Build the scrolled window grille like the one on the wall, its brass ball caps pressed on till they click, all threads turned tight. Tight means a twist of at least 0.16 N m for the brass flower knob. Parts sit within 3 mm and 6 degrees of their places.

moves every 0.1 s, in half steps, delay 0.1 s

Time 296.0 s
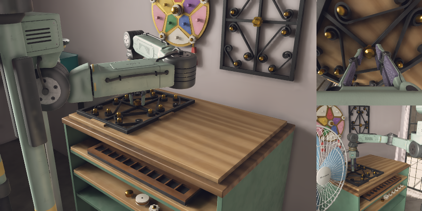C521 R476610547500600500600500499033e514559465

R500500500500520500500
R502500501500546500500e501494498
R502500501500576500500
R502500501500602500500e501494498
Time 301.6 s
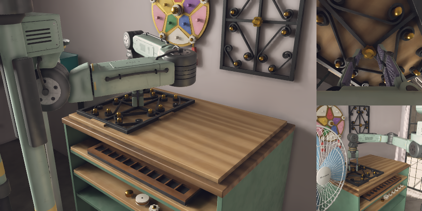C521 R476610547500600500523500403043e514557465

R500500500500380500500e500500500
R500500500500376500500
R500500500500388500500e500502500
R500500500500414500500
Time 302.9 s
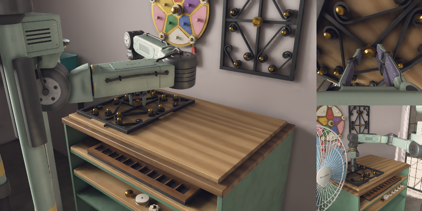C521 R476611547500600500600500499036e514559465

hold
hold
R502500501500500500491
hold
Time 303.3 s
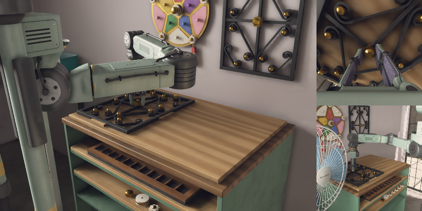C521 R476611547500600500600500499033e514559465

R502500501500510500500
R502500501500532500500e501494498
R502500501500560500500
R502500501500592500500
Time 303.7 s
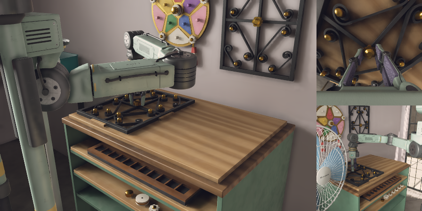C521 R476611547500600500599500490033e514558465

R502500501500612500500e501496498
R503500499500622500500
R503500499500624500500e501492498
R503500499500624500500
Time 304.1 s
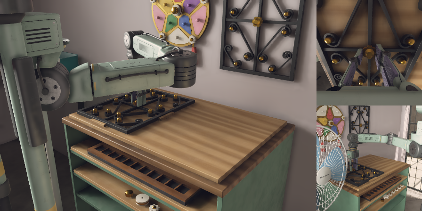C521 R476611547500600500575500434033e514558465

R503500499500622500500e501492498
R503500499500624500500
R503500499500624500500e501494498
R503500499500624500500
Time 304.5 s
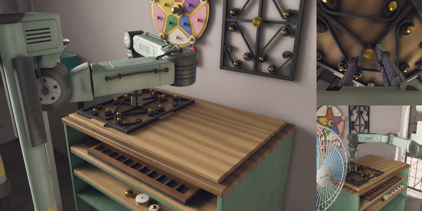C521 R476611547500600500486500401033e514557465

R501500498500622500500e500492500
R501500498498622499500
R501500498498622499500e500490500
R501500498500622500500
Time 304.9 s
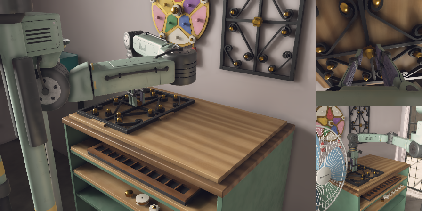C521 R476611547500600500415500448033e514556465

R501500498500622500500e501492498
R501500498500620500500
R501500498500620500500e500492500
R501500498499622502500
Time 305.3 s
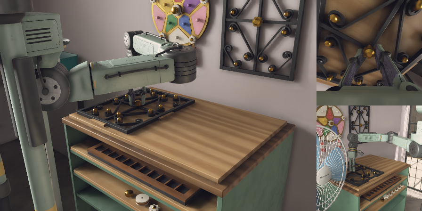C521 R476611547500600500405500531033e514555465

R501500498499622502500e500490500
R501500498500622500500
R498500499500622500500e500490500
R500500500500624500500
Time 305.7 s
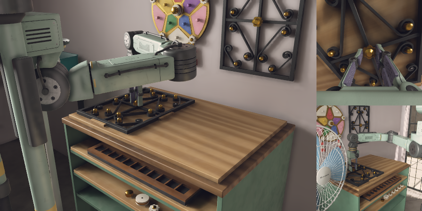C521 R476611547500600500462500593033e514553464

R500500500500612500500e500490500
R500500500500590500500
R500500500500560500500
R500500500500530500500
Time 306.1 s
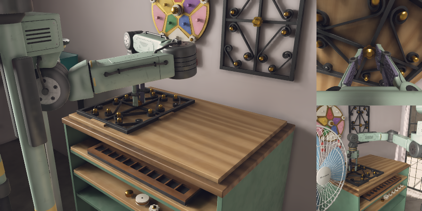C521 R476611546500600500540500592033e513551464

hold
hold
R500500500500500500510
hold
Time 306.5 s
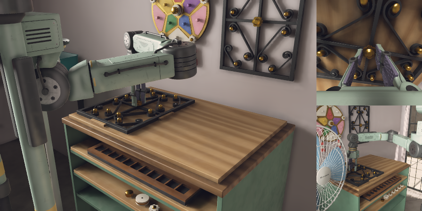C521 R476611546500600500551500586033e513551464

hold
hold
R500500500500498500500
R500500500500480500500
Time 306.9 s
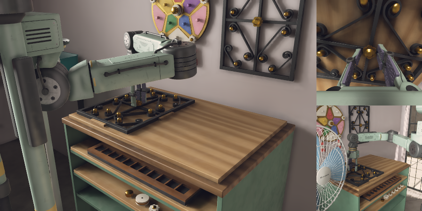C521 R476611546500600500551500586043e513551464

R500500500500454500500e500500500
R500500500500422500500
R500500500500396500500e499502502
R500500500500382500500
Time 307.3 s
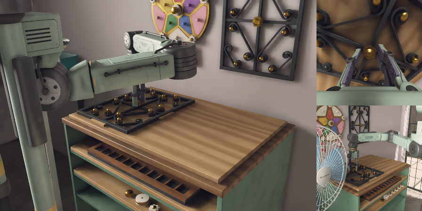C521 R476611546500600500523500597043e513552464

R500500500500382500500
R500500500500380500500e502508501
R500500500500378500500
R500500500500376500500e500502500
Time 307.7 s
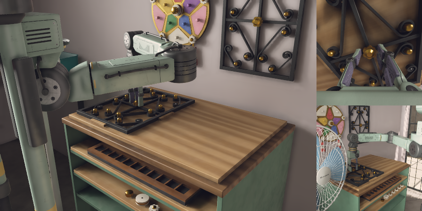C521 R476611547500600500442500581043e514554464

R500500500500380500500
R500500500500380500500e502504501
R500500500500380500500
R500500500500380500500e499502502
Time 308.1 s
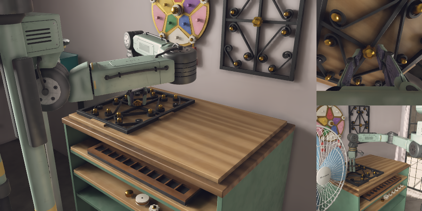C521 R476611546500600500400500506043e514555464

R500500500500380500500
R500500500501378498500e500502500
R500500500500376500500
R500500500500376500500e500502500
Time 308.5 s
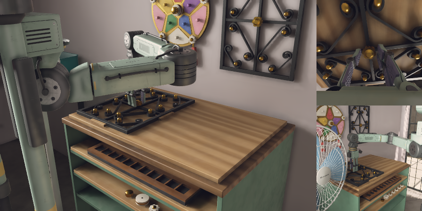C521 R476611546500600500430500428043e514556464

R500500500500380500500
R500500500500378500500e499502502
R500500500500376500500
R500500500500380500500e502502501
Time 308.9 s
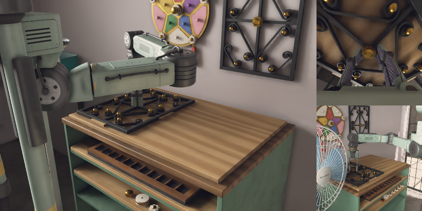C521 R476611546500600500512500401043e514557465

R500500500500380500500
R500500500500380500500e499504502
R500502500500382500500e500500500
R500500500500400500500
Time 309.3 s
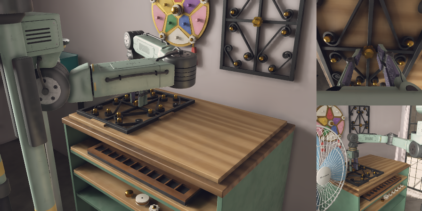C521 R476611546500600500584500445043e514558465

R500500500500426500500
R500500500500460500500
R500500500500484500500
hold
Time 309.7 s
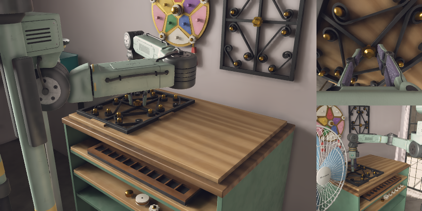C521 R476611546500600500600500497043e514559465

hold
R500500500500500500484
hold
hold
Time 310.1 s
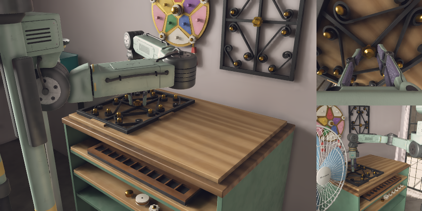C521 R476611546500600500600500499042e514559465

hold
R502500501
hold
R502500501500502500491
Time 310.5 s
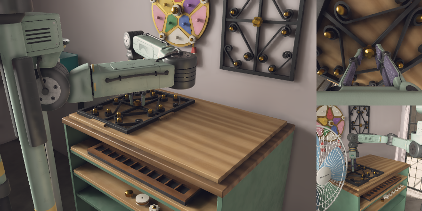C521 R476611546500600500600500499033e514559465

R502500501500520500500
R502500501500546500500e501494498
R502500501500578500500
R502500501500604500500e501494498
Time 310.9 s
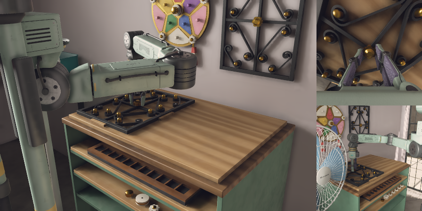C521 R476611546500600500599500484033e514558465

R502500501500618500500
R502500501500622500500e501494498
R503500499500624500500
R503500499500622500500e501494498
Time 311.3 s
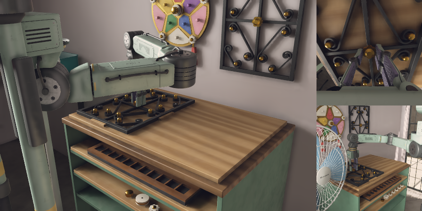C521 R476611547500600500558500419033e514558465

R503500499500622500500
R503500499500622500500e501494498
R503500499500624500500
R503500497500624500500e501492498
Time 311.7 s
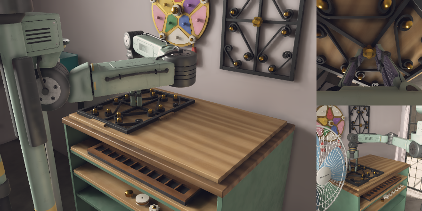C521 R476611547500600500476500403033e514557465

R503500497498622499500
R503500497498624499500e500492500
R501500496498622499500
R501500496498624499500e500490500
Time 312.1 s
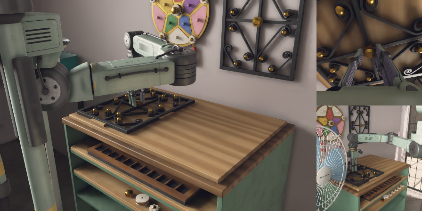C521 R476611547500600501410500456033e514556464

R501500496498622499500
R501500496498624499500e500492500
R501500498500622500500
R499500497500620500500e500490500
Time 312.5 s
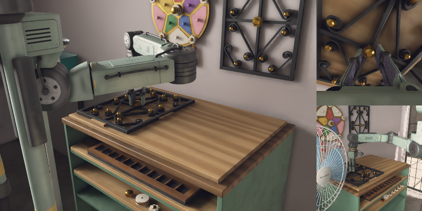C521 R476611547500600500409500542033e514555465

R499500497499622502500
R501500498499622502500e501490498
R501500498499620502500
R500500500500620500500e500490500
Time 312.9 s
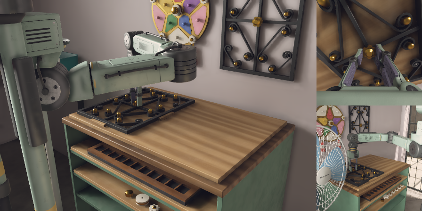C521 R476611547500600500474500596033e514553464

R500500500500604500500
R500500500500576500500
R500500500500544500500
hold
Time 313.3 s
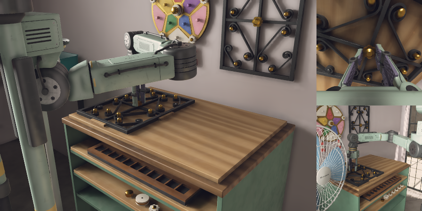C521 R476611546500600500544500590033e514552464

hold
hold
R500500500500500500510
hold
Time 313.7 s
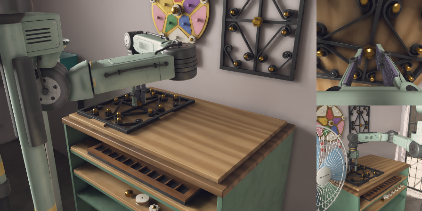C521 R476611546500600500551500586033e514552464

hold
hold
R500500500500492500500e500492500
R500500500500468500500
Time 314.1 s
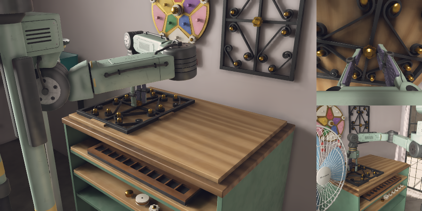C521 R476611546500600500551500586043e514552464

R500500500500440500500
R500500500500410500500e499504504
R500500500500388500500
R500500500500378500500e501506503
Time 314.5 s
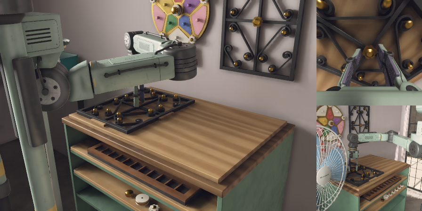C521 R476611546500600500503500600043e514552464

R500500500500378500500
R500500500500378500500e499504504
R500500500500378500500
R500500500500380500500e502506501
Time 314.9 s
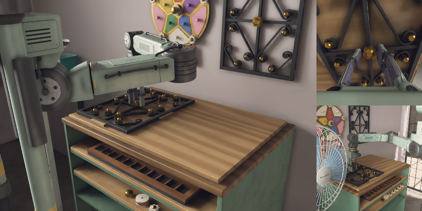C521 R476611546500600500425500567043e514554464

R500500500500378500500
R500500500500380500500e499502502
R499500502500380500500
R500500500500378500500e502504501
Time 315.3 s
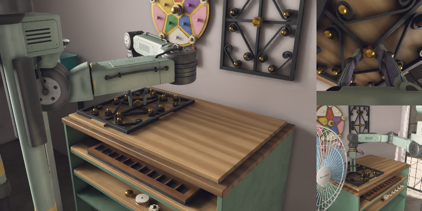C521 R476611546500600500401500486043e514555464

R500500500500376500500
R500500500500378500500e500500500
R500500500500380500500
R500500500500380500500e503502499
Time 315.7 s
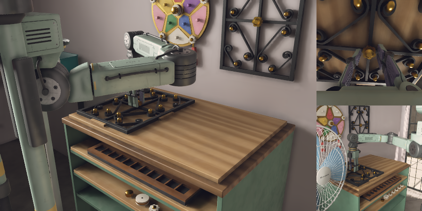C521 R476611547500600500448500414043e514556465

R500500500502378501500
R500500500500378500500e500500500
R500502500500378500500
R500500500500376500500e502502501
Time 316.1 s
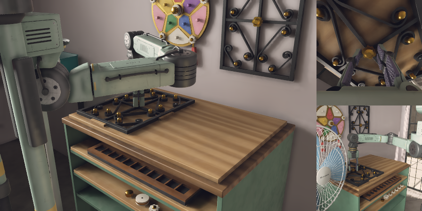C521 R476611547500600500532500405043e514557464

R500500500500378500500
R500500500500378500500e499500502
R498502499500386500500
R500500500500412500500
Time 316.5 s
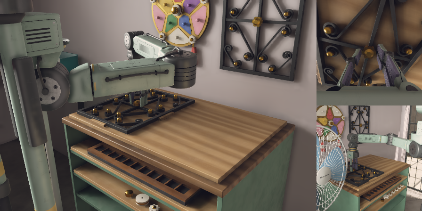C521 R476611547500600500593500464043e514558465

R500500500500442500500
R500498500500472500500
R500500500
hold
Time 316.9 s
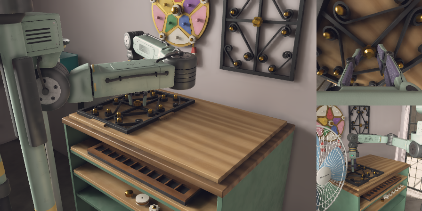C521 R476611546500600500600500499043e514559465

hold
R500500500500500500484
hold
hold
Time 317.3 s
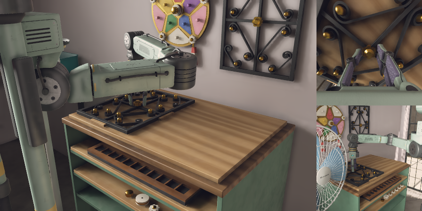C521 R476611546500600500600500499040e514559465

hold
hold
hold
R502500501500502500491
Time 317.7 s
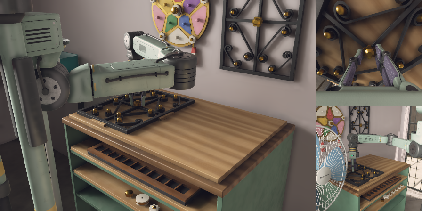C521 R476611546500600500600500499033e514559465

Re501492498
R502500501500508500500
R502500501500530500500
R502500501500558500500
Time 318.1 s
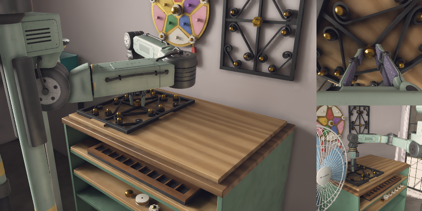C521 R476611546500600500600500495033e514558465

R502500501500586500500e501496498
R502500501501606498500
R502500501501614498500e501494498
R502500501500616500500
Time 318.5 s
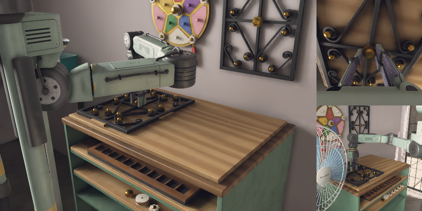C521 R476611547500600500577500436033e514558465

R503500499500616500500e501494498
R503500499500618500500
R503500499500616500500e501492498
R503500499500614500500
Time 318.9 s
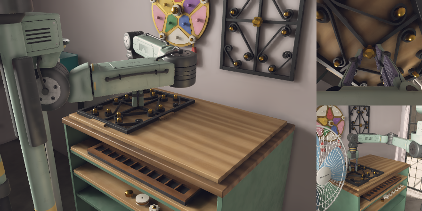C521 R476611547500600500507500400033e514558465

R503500499500616500500
R503500499500616500500e500494500
R503500499498618499500
R501500496498614499500e500490500
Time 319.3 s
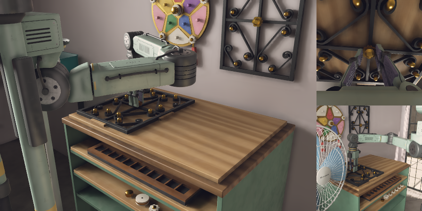C521 R476611547500600501431500428033e514557465

R501500496500614500500
R501500496500614500500e501492498
R501500498498616499500
R501500498497616501500e499492502
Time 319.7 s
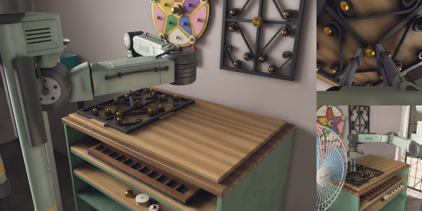C521 R476611547500600501400500490033e514556464

R501500498500616500500
R501500498500608500500
R501500498500592500500e501494498
R501500498500570500500
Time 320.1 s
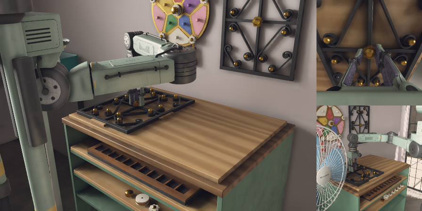C521 R476611547500600500430500572033e514555465

R500500500500552500500
R500500500500536500500
R500500500500518500500
R500500500500506500500
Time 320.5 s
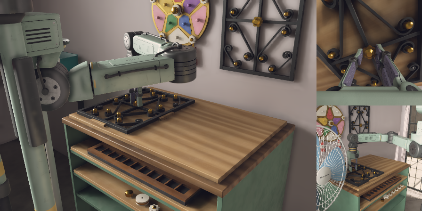C521 R476611547500600500457500590033e514554464

hold
hold
R502500501500502500527
hold
hold
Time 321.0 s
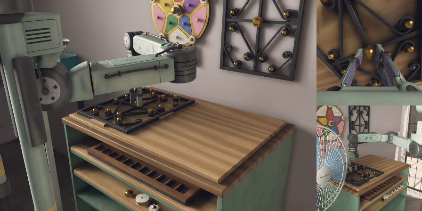C521 R476611547500600500458500591035e514554464

hold
hold
hold
hold
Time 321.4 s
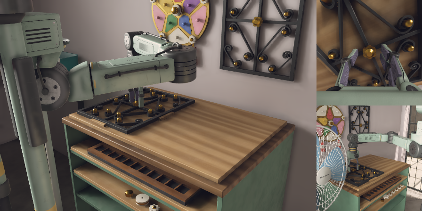C521 R476611547500600500458500591060e514554464

hold
R498494499
R498484499
R500468500
R500450500e497470501
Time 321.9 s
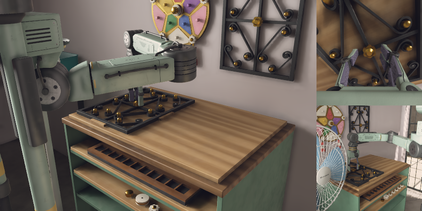C521 R476609546500600500458500591060e514554464

R500432500e496458500
R498416495e496454500
R495402490e493450497
R492400482e494450493
